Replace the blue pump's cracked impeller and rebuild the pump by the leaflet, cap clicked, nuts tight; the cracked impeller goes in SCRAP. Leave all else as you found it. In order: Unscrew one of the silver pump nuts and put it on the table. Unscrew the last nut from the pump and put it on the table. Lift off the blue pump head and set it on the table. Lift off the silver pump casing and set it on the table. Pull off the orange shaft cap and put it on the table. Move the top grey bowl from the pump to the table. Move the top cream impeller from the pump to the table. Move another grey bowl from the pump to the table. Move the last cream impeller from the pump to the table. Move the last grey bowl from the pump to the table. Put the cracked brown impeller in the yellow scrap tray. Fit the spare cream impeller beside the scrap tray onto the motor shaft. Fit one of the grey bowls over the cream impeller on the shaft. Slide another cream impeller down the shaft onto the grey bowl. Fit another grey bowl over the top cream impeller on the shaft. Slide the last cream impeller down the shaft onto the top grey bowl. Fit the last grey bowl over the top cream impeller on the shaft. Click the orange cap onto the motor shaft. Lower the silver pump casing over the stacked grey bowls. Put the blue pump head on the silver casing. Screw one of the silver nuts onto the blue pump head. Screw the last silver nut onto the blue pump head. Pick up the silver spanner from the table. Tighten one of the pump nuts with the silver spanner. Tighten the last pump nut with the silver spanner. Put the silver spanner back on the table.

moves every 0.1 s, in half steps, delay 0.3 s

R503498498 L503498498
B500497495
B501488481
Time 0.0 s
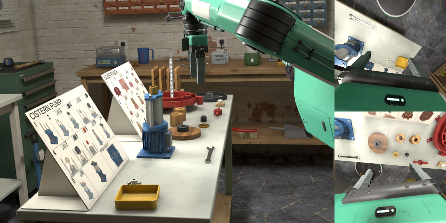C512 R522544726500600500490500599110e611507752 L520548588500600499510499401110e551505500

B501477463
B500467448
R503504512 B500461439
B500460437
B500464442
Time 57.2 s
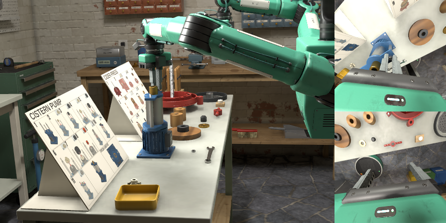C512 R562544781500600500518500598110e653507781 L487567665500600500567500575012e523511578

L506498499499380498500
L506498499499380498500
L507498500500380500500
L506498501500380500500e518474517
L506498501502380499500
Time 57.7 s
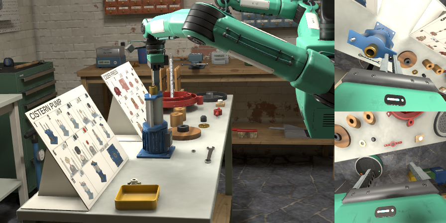C512 R562544781500600500518500598110e654507781 L487567664499600499465500594012e526504579

L506498501502380499500
L506498501502390499511
L506498501500430500500
hold
hold
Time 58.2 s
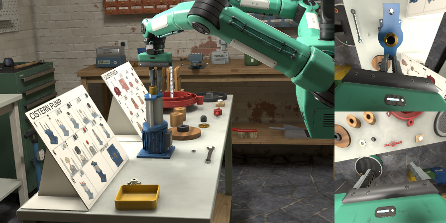C512 R562544781500600500518500598110e654507781 L487567664499600499401499512015e531497583

L501498494502508499500
L502498496502548499500
L501498497500592500500
L501498497500616500500e482528495
L502500499500618500500
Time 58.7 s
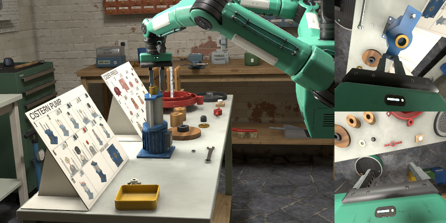C512 R562544781500600500518500598110e653507781 L487567665500600500400500496023e531497582

L502498496500620500500
L502498496500620500500
L502498496501620502500
L501500497501620502500
L501500497500618500500
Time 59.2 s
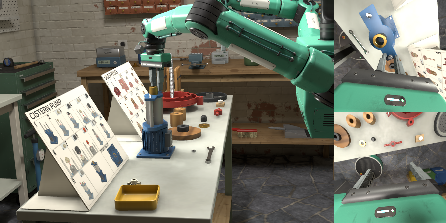C512 R562544781500600500518500598110e653507781 L487567665500600499447501585023e526505580

L501498497500618500500
L502498496500620500500e491522501
L502498496500620500500
L503498498500620500500
L501498497500620500500
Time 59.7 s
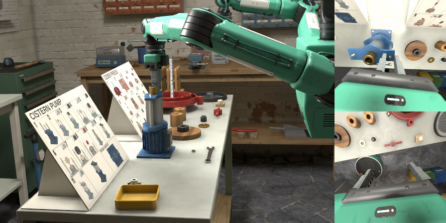C512 R562544781500600500518500598110e653507781 L487567665499600499550501586023e523511578

L501500497500620500500
L502498496500618500500
L502498496500620500500e495516503
L502498496500620500500
L502498499500620500500
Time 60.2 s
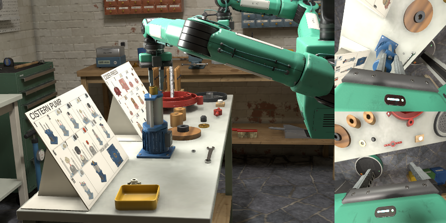C512 R562544781500600500518500598110e653507781 L487567665499600499600501495023e521517577

L501500497500620500500
L501500497500620500500
L502498496500618500500
L502498496500618500500
L503498498500612500477e497510507
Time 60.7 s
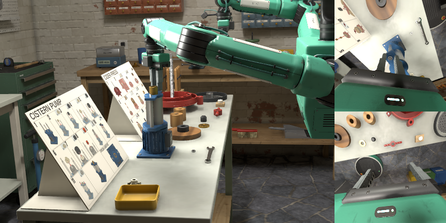C512 R562544781500600500518500598110e653507780 L487567665499600500542500409023e519522577

L501498497500572500500
L502498496500528500500
hold
L501498497500492500500
L502498499500450500500
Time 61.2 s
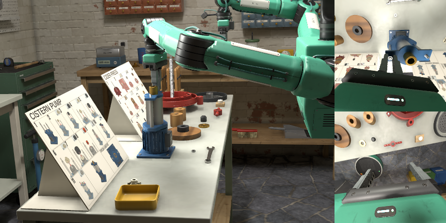C512 R562544781500600500518500598110e653507781 L487567665500600500458500409013e518524577

L502498499500406500500
L502498499500386500500
L502498496500382500500
L502498496500382500500e506480506
L502498496500380500500
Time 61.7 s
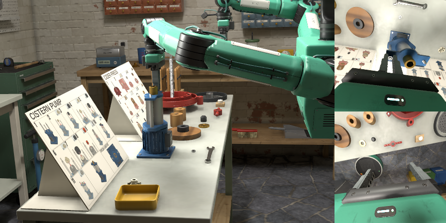C512 R562544781500600500518500598110e653507781 L487567665500600500502500400013e519523577

L503498498500380500500
L503498498500380500500
L503498498500382500500
L503498498500382500500
L503498498500380500500e508478509
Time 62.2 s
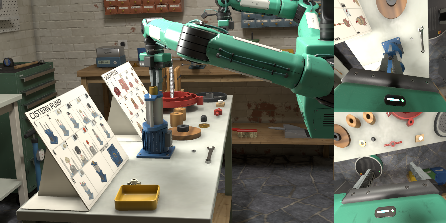C512 R562544781500600500518500598110e653507781 L487567665500600500589500455013e520518577

L505498497500380500500
L505498497500380500500
L505498497500382500500
L504498500500382500500
L504498500500380500500e513476513
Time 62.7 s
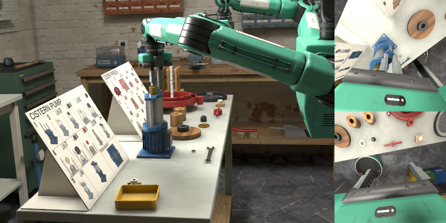C512 R562544781500600500518500598110e654507781 L487567665499600500581501559013e522512577

L504498500502380499500
L504498500502382499500
L504496500500380500500
L504496500500380500500
L504494500500380500500e519472519
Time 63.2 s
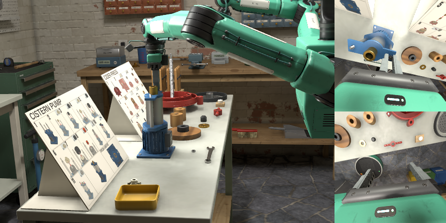C512 R562544781500600500518500598110e653507781 L487567664500600500486500599012e525506579

L504492500500388500500
L504490500500428500500
L504490500
L504494500502496499500
hold
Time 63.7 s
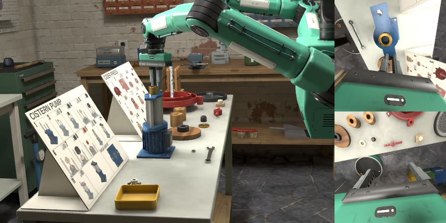C512 R562544781500600500518500598110e654507781 L487567664499600499408500538012e529499582

hold
L504478500
L507458496500506500500
L514446482500524500500
L523450462500548500500
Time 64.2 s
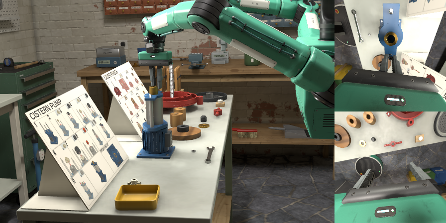C512 R562544781500600500518500598110e654507781 L487566664500600499406500533012e530499582

L533470439500574500500
L542492424500594500500
L546510419500602500500
L547524424500602500500
L544550430499594498500e487534423
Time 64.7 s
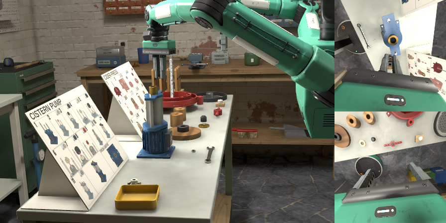C512 R562544781500600500518500598110e653507780 L493556656499600499427500568012e531495568

L541572434499588498500e487542430
L538582436500584500500
L537584439500582500500
L538584436500582500500
L540586435500582500500
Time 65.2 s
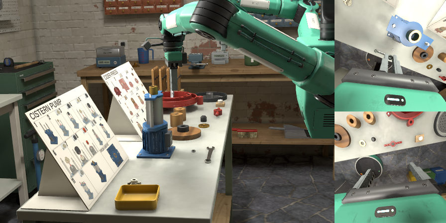C512 R562544781500600500518500598110e653507781 L505568638500600500506500600012e528505546

L540584435498582501500e498552444
L539584438498584501500e502548447
L539582438499584498500e505550447
L539584438499582498500e507556446
L536586440500578500500e509550454
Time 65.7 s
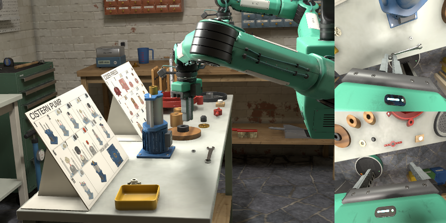C512 R562544781500600500518500598110e653507781 L515591622499600499573501568012e528519530

L531586448500568500500e507550462
L519576467500542500500e501544478
L509562487500516500500e493534500
L502544496500504500500
L502526499500500500512
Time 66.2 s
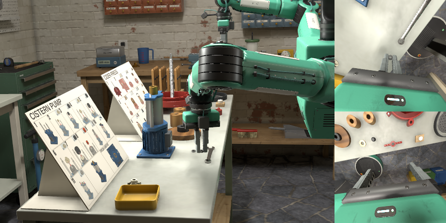C512 R562544781500600500518500598110e653507781 L524614608500600500600500507012e530532519

hold
L501502497
hold
hold
L502498499
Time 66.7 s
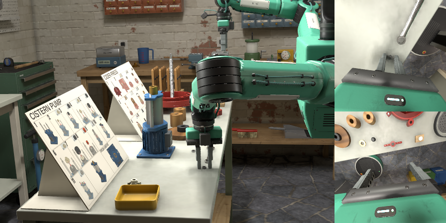C512 R562544781500600500518500598110e653507781 L525622607500600500600500503024e529535519

hold
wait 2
L502480499
L500458500500502500503
L492434510
L482418521500502500503
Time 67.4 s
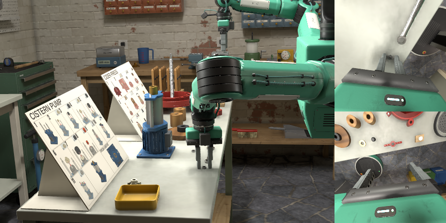C512 R562544781500600500518500598110e653507781 L525621607500600500600500503024e529535519

L472408534500504500500e496456528
L464406544500506500503e494450539
L460408549500508500500
L457406548500508500504
L459404547500506500500
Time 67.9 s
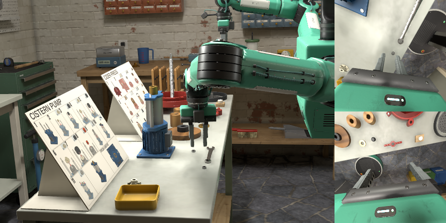C512 R562544781500600500518500598110e653507781 L519600614500600500600500500033e529525523

L460406546500506500503
L460406546501506502500e495462553
L460406549501508502503e497460556
L458410550500508500500e496464561
L454416555500508500500
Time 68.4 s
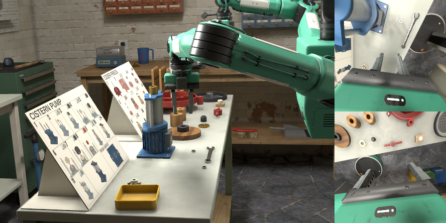C512 R562544781500600500518500598110e653507781 L507576627500600499600500494040e527514536

L445434563500508500500
L439460571500510500500
L438494570501508502500
L447520559501508502500
L469542534
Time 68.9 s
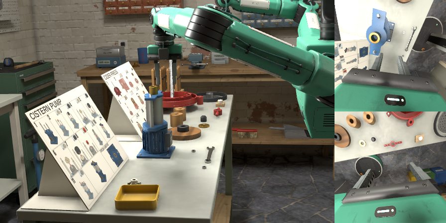C512 R562544781500600500518500598110e653507781 L493557643500600499599499486043e525508555

L489550509
L501544497
L502528496
L503514498
hold
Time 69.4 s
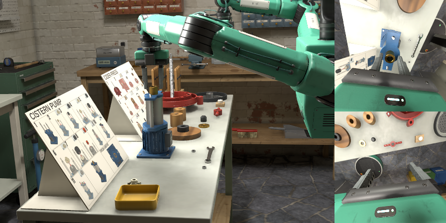C512 R562544781500600500518500598110e654507781 L485566651500600499598500483043e521514565

L501500497
L501498497500500500460
L501498497500500500460
L502498496500500500461
hold
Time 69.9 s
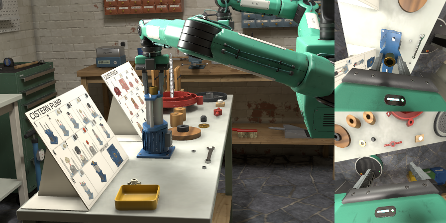C512 R562544781500600500518500598110e654507781 L485568651500600499598500483039e521515565

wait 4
L502482499
L502464496
L506446491e512474500
L513440480e514470489
L530456450e512478455
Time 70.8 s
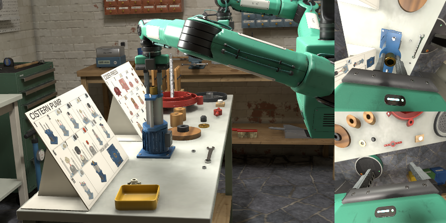C512 R562544781500600500518500598110e653507781 L485566651500600499598500483030e521514565

L546484422e511490420
L551510409e512500403
L549526413e513510407
L540554432500500500500e507524427
L532578449e501536445
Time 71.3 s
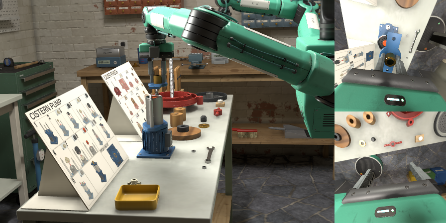C512 R562544781500600500518500598110e654507781 L492558640499600499598500483030e525509550

L524594459e497542457
L522594463e496544463
L522596463e496544467
L522596463e497544469
L522594463e497544473
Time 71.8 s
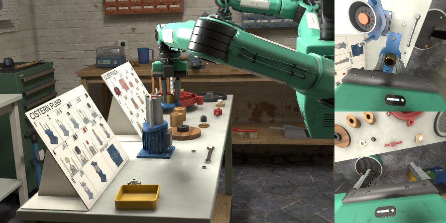C512 R562544781500600500518500598110e653507781 L501576626500600499598500483030e526518535

L521592466e498542475
L519592469
L515586474
L510574482
L505554492
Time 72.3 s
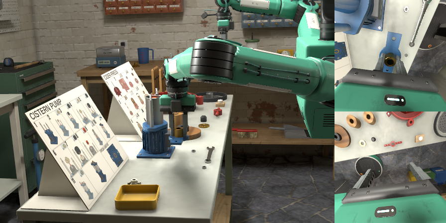C512 R562544781500600500518500598110e653507781 L506602617500600500598500482030e526529527

L503536498
L502524499500500500514
L502510499
hold
hold
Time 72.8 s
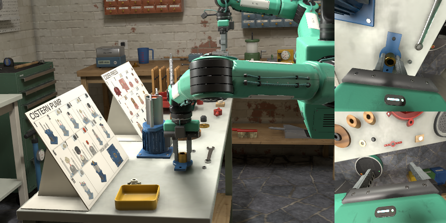C512 R562544781500600500518500598110e653507781 L508619614500600500598500482030e525537527

hold
hold
L502482499
L500460500500500500508e503478501
L497434507e505462504
L492416514500502500518
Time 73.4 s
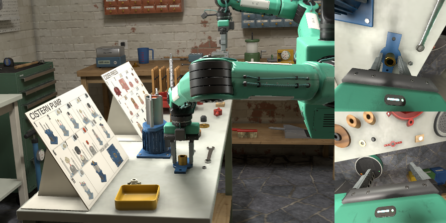C512 R562544781500600500518500598110e653507781 L508620614500600499598500482044e525536527

L489402524
L484394527500500500510
L485394528
L483394529500500500503e501452532
L483394529e502452534
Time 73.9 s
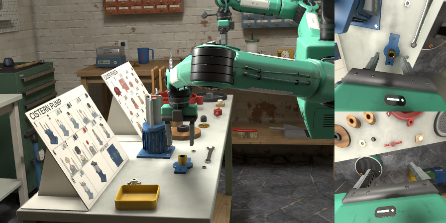C512 R562544781500600500518500598110e653507781 L506599618500600500598500482072e526526529

L483394529e503454536
L482398532e502458541
L478404540e501460551
L466438559
L454472581
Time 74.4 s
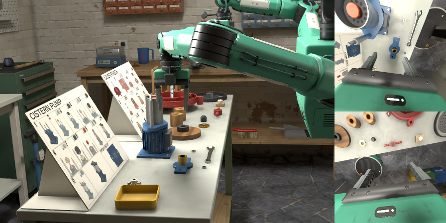C512 R562544781500600500518500598110e653507781 L500572627500600499598500482076e527513538

L446502591
L450524586
L467556556501498502500
L484580524
L495580503
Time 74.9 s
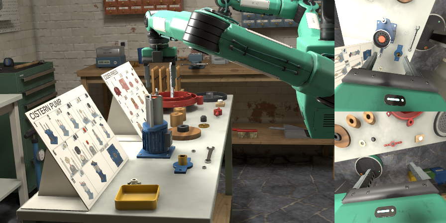C512 R562544781500600500518500598110e653507781 L489562646500600499598499482076e522512561

L499562498e490526504
L502542499
L502524499
L503514498
L502504496
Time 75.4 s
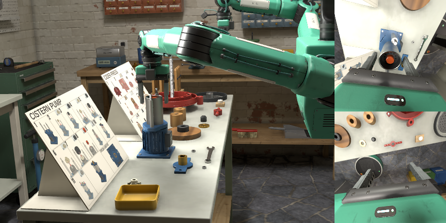C512 R562544781500600500518500598110e654507781 L485579651500600499599500483076e519519564

hold
L501498497500500500460
L501498497500500500460
L503498498500500500460
hold
